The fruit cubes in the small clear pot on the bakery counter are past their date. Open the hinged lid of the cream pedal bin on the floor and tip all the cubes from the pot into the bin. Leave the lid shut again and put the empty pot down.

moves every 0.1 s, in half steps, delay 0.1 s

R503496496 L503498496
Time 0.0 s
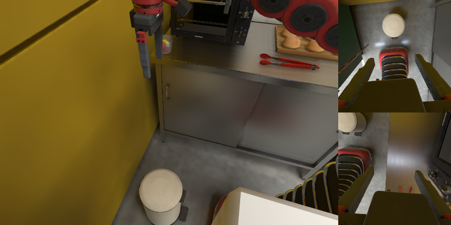C548 R557580472500600500530500595080e558518424 L485576362500600500530500595080e530514343

R503502496 L501502497
R503514496e499516503 L501514497e496514500
R501532497e499534503 L501532497e496532500
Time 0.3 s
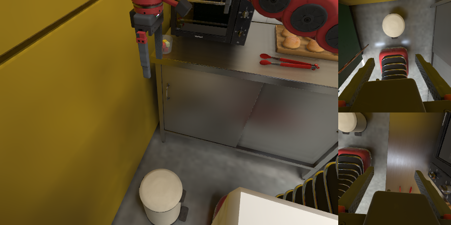C548 R557581472500600500531500595080e558518424 L485576362500600500531500595080e530514343

R501548497e499552503 L503550496e496552500
R501562497e499564503 L503562496e497562499
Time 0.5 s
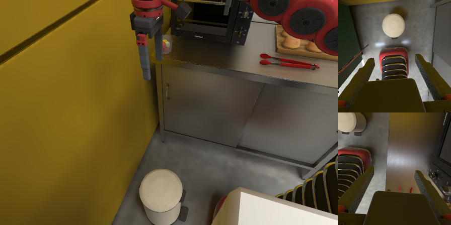C548 R557583472500600500531500595080e558520424 L485578362500600500531500595080e530516343

R501570497e500568500 L503572496e497568499
R503568496e500566500 L504568498e497566499
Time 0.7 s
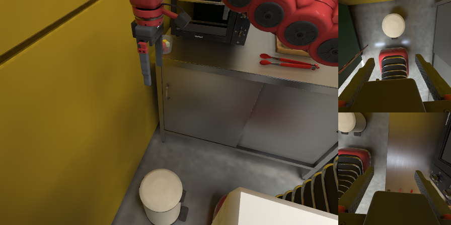C548 R557588473500600500530500595080e558525424 L485583362500600500530500595080e530521343

R503560496e498562501 L504562498e496562500
R501556497e498560501 L503556496e496560500
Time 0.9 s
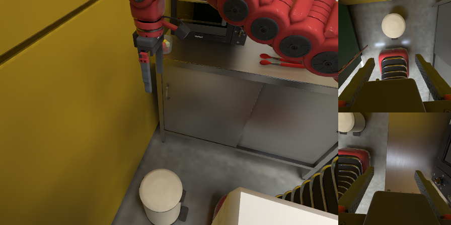C548 R557595473500600500531500595080e559531424 L485590362500600500531500595080e531527343

R501552497e496558502 L503552496e496556500
R501542497e497552504 L501544497e496550500
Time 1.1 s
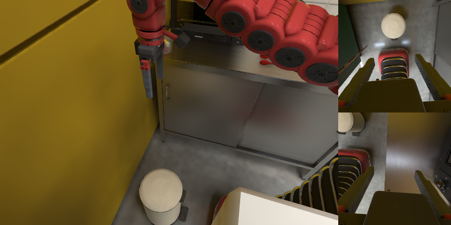C548 R557600473500600500531500595080e559536424 L485595362500600500531500595080e531532343

R501524497 L501528497e494530501
Le494516501
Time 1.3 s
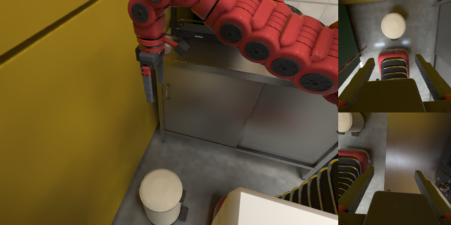C548 R557605473500600500530500595080e558542424 L485600362500600500531500595080e530538343

hold
R503500496
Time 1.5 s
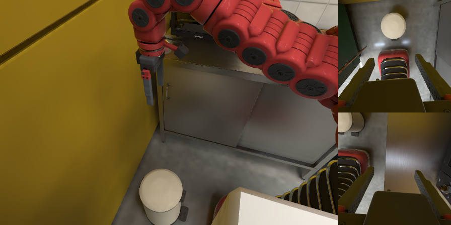C548 R557605473500600500530500595080e558543424 L485601362500600500531500595080e530538343

hold
hold
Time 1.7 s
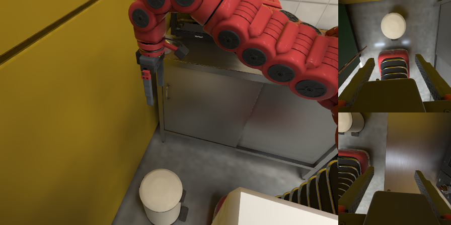C548 R557605472500600500531500595080e558543424 L485601362500600500531500595080e530538343

hold
R490498508506502499500 L477510496495504507500
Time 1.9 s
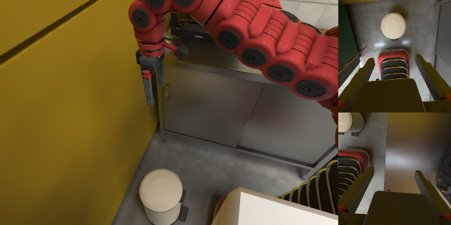C548 R557605473500600500531500595080e558543424 L485601362500600500531500595080e530538344

R479496516510506497500 L452526496488506516500
R462496526516510496500 L426546495481510524500
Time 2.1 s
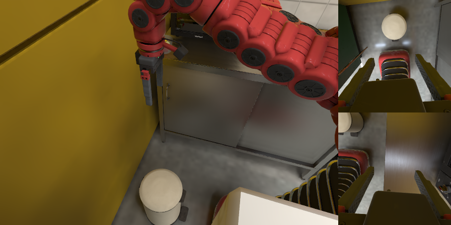C548 R556605473501600501531499595080e558543424 L483601362498600498531502595080e530539344

R451496531519512497500 L412562494475514530500
R441496537523512496500 L407572492474516535500
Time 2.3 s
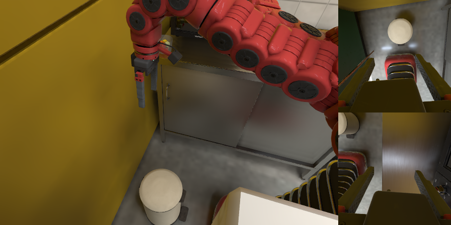C548 R553605476502600505534494594080e556543424 L477606362492599492534510594080e528541346

R437494539526514497500 L409578493474518535500
R434494538527516499500 L417580495475518537500
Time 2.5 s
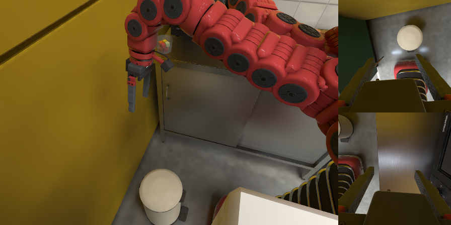C548 R548605479504599511537488592080e553544423 L469612362482597485537521591080e526546348

R432494535526516502500 L428582498475520537500
R432496535526516502500 L439582501478520539500
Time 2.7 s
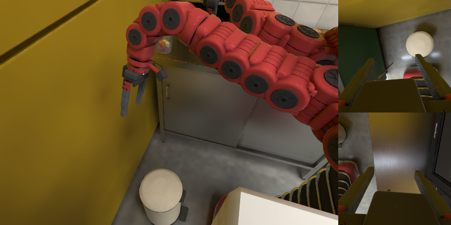C548 R542605482505598518541481589080e549545422 L462618361472593478539532587080e525553350

R430496531527514503500 L450584509480522538500e525620512
R434498529527516503500 L464588513483526539500e538632502
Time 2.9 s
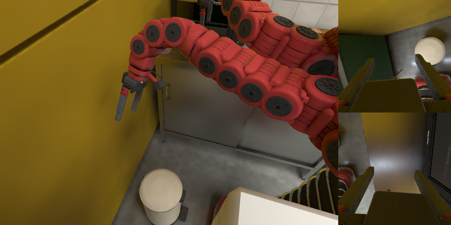C548 R537605485506597525546475586080e546546421 L457626362461588474540542582080e525562352

R430498527528514505500 L476596515482530537500e545638494
R433500523527516508500 L488600516483532536500e550648479
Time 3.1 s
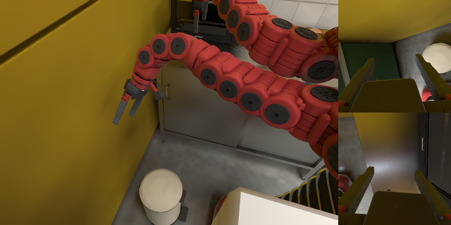C548 R531605488506595532549469581080e543548420 L454633363451582472541550576080e528572353

R432502521526514511500 L498602513484534534500e547652465
R433504519525514512500 L508602511487538530500
